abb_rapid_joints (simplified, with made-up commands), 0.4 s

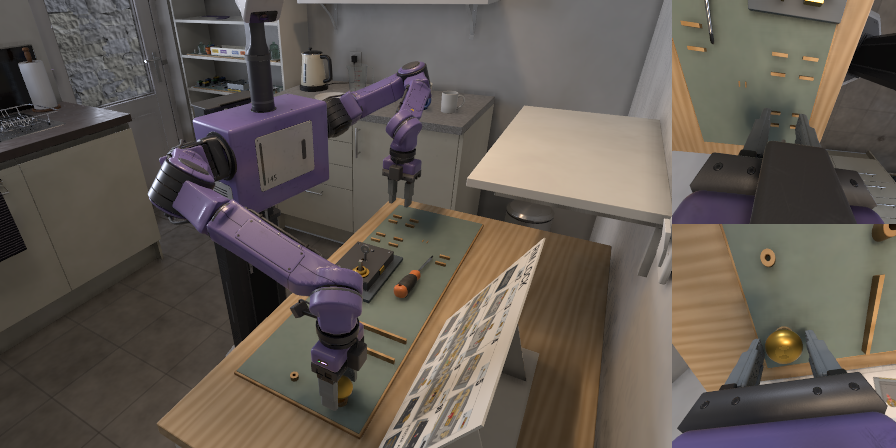R joints 111 35 43 63 -33 -82 25, 624 -344 46, 0 0 -100, -21 98 0, 59. L joints 131 62 55 135 -47 -95 12, 364 203 117, 0 0 -100, -99 -14 0, 37. Torso joints 734. Base. Camera 983 -720 679, -59 63 -50, 74 67 -3
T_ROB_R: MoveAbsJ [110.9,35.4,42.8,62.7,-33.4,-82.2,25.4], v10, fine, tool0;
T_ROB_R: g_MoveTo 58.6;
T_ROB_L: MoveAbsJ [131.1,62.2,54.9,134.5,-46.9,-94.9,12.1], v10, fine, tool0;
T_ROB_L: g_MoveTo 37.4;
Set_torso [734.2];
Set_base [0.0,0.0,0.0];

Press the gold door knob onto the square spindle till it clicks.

T_ROB_R: MoveAbsJ [113.1,35.8,42.5,64.1,-32.6,-83.8,26.5], v30, fine, tool0;
T_ROB_R: g_MoveTo 36.5;
T_ROB_L: MoveAbsJ [131.2,62.3,54.9,134.6,-46.9,-94.9,12.2], v10, fine, tool0;
Set_base [0.1,0.0,0.0];
